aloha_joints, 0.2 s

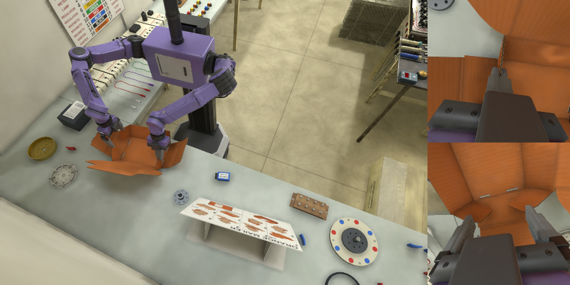R joints 108 36 73 90 -42 -103 -11, 538 -152 118, -2 0 -100, 100 8 -2, 94. L joints 125 21 48 102 -67 -62 96, 550 86 72, 36 2 -93, 9 -100 1, 3. Torso joints 713. Base. Camera 967 559 1105, -48 -21 -85, -35 94 -3
[2.177, 0.365, 0.841, 1.784, -1.164, -1.085, 1.673, 0.03, 1.890, 0.628, 1.282, 1.566, -0.731, -1.798, -0.199, 1.00, 0.713, 0.000, 0.000, 0.000]

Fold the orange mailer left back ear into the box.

[2.158, 0.362, 0.839, 1.769, -1.160, -1.084, 1.653, 0.06, 1.888, 0.644, 1.277, 1.559, -0.731, -1.806, -0.216, 1.00, 0.713, 0.000, 0.000, 0.000]
